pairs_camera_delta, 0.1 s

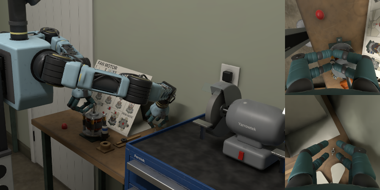R 60 129 1667, -19 66 72, 95 -7 31, 18, tips 19 -17 131, 19 17 131, -19 17 131, -19 -17 131. L -275 82 1599, -3 95 31, 82 -15 55, 0, tips 19 7 108, 19 -7 108, -19 -8 109, -19 9 109. Base. Camera 705, 3 -95 -32

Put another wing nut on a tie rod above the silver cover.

R: position x=+0 y=+0 z=+0 rotation rx=+0.0 ry=+0.0 rz=-0.1 grip=+1 index index_x=+0 index_y=+0 index_z=+0 middle middle_x=+0 middle_y=+0 middle_z=+0 ring ring_x=+0 ring_y=+0 ring_z=+0 | L: position x=+0 y=+1 z=+1 thumb thumb_x=+0 thumb_y=+1 thumb_z=+0 index index_x=+0 index_y=+0 index_z=-1 middle middle_x=+0 middle_y=+2 middle_z=-2 ring ring_x=+0 ring_y=-3 ring_z=-2 | base forward=+0 left=+0 turn_left=+0.0
